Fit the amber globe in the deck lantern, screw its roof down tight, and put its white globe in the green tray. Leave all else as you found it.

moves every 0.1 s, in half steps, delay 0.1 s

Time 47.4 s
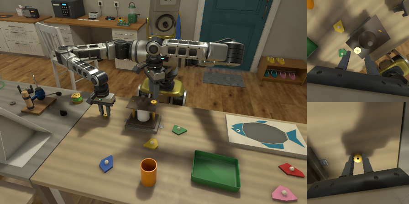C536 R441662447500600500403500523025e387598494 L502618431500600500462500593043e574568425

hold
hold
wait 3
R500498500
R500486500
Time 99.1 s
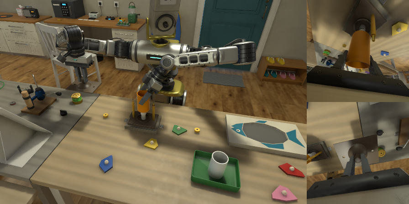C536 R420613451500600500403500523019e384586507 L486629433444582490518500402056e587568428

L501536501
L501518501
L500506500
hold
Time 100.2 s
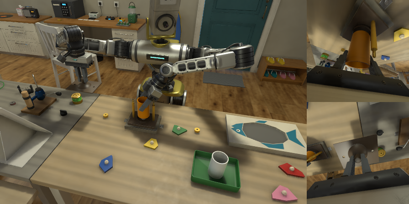C536 R420613451500600500403500523019e384586507 L486636433444582489518500402056e585571426

L499520499
L500518500
L500516500
L500514500
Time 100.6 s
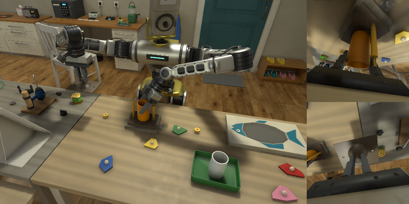C536 R420613451500600500403500523019e384586507 L486640433444582490518500402056e584573425

hold
hold
L501504501500500500521
hold
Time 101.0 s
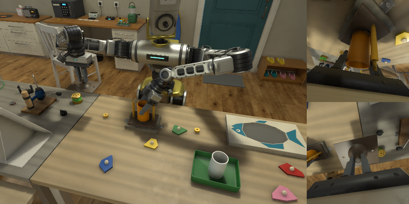C536 R420613451500600500403500523019e384586507 L486642433443582489518500402057e584574424

hold
hold
L500496500
L500484500
R503498500 L500466497e506476511
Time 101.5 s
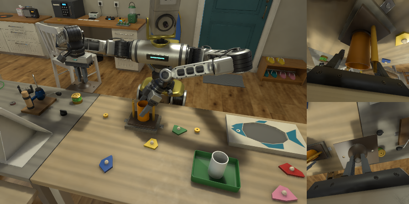C536 R420613451500600500403500523019e384586507 L486642433444582489518500402077e584574424

R517498497 L500444497501494499500e507462518
R537498491 L503428497501488496500e506456523
R568498483 L516434496501480493500
R596500477e522468435 L531454491503470492495
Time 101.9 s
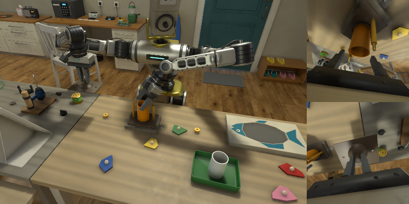C536 R424613450500600500403500523019e385585505 L486631433445583487523500403077e585567428

R614500473e534462421 L555480484506456489500
R622500471e546460411 L578500478508444483495
R622500471e558464408 L603510476514430480500
R622498471e569464411 L620514473517420480495
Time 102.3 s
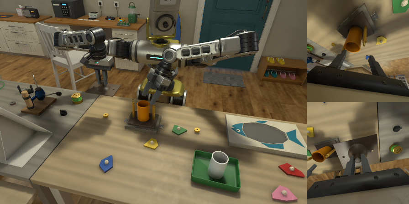C536 R447613445499600500403499523019e393577487 L498625430459588475553500415067e590560434

R623498470e579466415 L627514474520414483500
R622500471e585472420 L627514474523412486495
R612500473e583478433 L626514478527414490500
R596502477e576484449 L622518480528414494495
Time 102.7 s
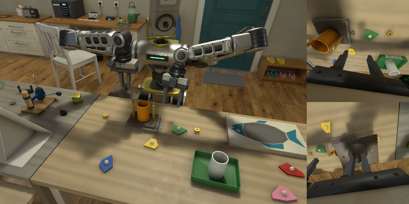C536 R474613438499600500403499523019e410570468 L525628424488596473593501464057e602560441

R566510484 L613534483528414497500
R538518490 L599554485527418501495e562568520
R517524494 L568576488521432504500e548578505
R506528497 L540588494516448504500e528568497
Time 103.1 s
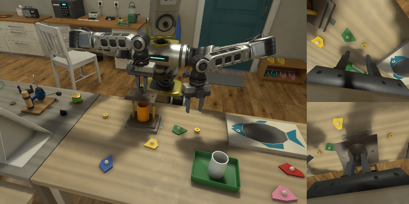C536 R490616435500600500403500523019e423568460 L550635420501600491596501527047e617571447

R499518499 L518570499510468501500e513548493
R497506500 L506542500504486501500e506532494
L500520500500494500500e506518497
L499506501500498500500
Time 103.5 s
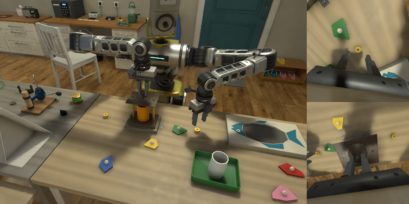C536 R490620434500600500403500523019e423570459 L555650420500600500585500552047e621582446

hold
L500500500
hold
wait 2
R500508500 L500512500500500500495
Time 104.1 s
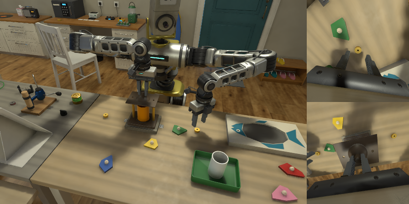C536 R490620435500600500403500523019e423570459 L555651420500600500585500553047e621583446

R500516500 L500524500500500500488
R500520500 L500538500
R500518503 L500546500
R501518501 L501538501
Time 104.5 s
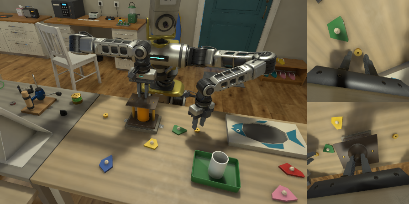C536 R490624435500600500403500523019e422571458 L555657420500600500585500553035e621585445

R500518500 L501526501
L500514500
R500502500
hold
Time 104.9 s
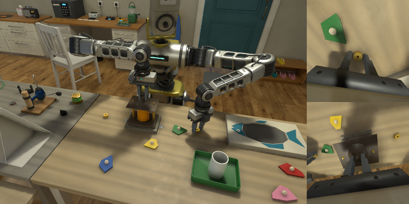C536 R490626435500600500403500523019e422573458 L555662420500600500585500553035e620587444

L500500500500500500465
hold
hold
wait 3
R500502500500500500523
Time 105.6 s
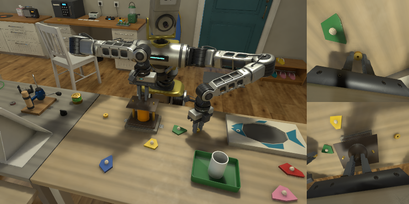C536 R491626435500600500403500523019e422573458 L555662420500600500585500553024e620587444

hold
hold
hold
R500492500 L500492500
R500478500 L500476500500498500500
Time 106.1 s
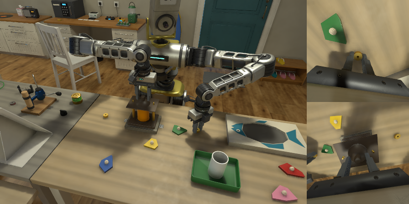C536 R491627435500600500403500523042e422573458 L555662420500600500585500553024e620587444

R500460500 L496464501500492500500
R500442500 L484458504500486500500
R489448503500496500500 L463454509500480500500
R473470507500494500500 L441450512500470500500
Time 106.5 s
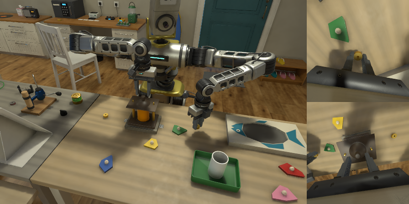C536 R491618435500600500403500523042e423570459 L554655420500600500582500558024e620585444

R452500511500494500500e459504524 L421444517500462500500
R434526516500492500500e441518534 L410438520500456500500
R418546520500492500503e427534543 L402434522500452500500
R407554523500490500500e420544553 L402432522501450501500
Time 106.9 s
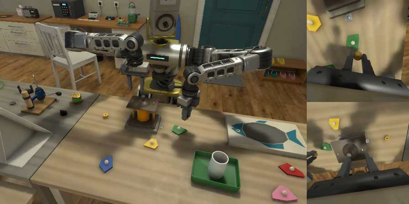C536 R481617437500600500402500517042e414571464 L538643424500600500563500578024e608575436

R403558524500488500500e421550563 L402434522501452501500
R401560526500488500500e428550572 L402434522500452500500
R403558524501490501500e438544577 L412440520500456500500
R408554522501490501500 L427450517500462500500e425432524
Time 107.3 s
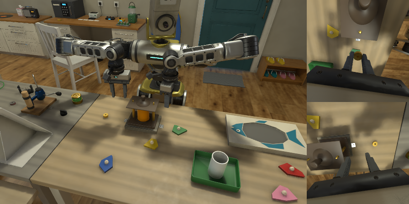C536 R459630442501600500400501509045e397581478 L516628429501600500530500595024e587562431

R424558517500490500500 L445470513501472501500e437420547
R443568514500492500500 L465496507500480503500e451432550
R466564509 L484516501499486501500e468460533
R486546503500498500500 L496526499e480484514
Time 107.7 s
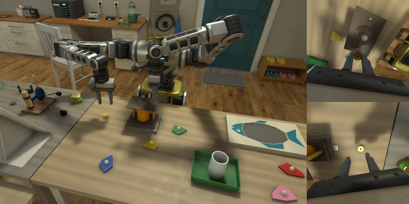C536 R442644446501600500400501502045e387590493 L503621432500600500508500600024e572547439

R497526500500498500500 L500522500500498500500e490496504
R500512500 L503512500e497498503
hold
L500500500
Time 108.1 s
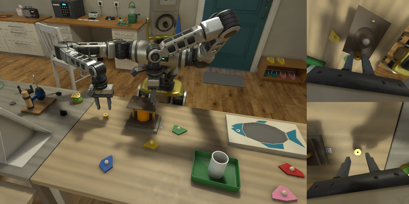C536 R440651447501600500400501501045e386593495 L503626432500600500504500600024e569545441

hold
R500500500
hold
hold
L501508499
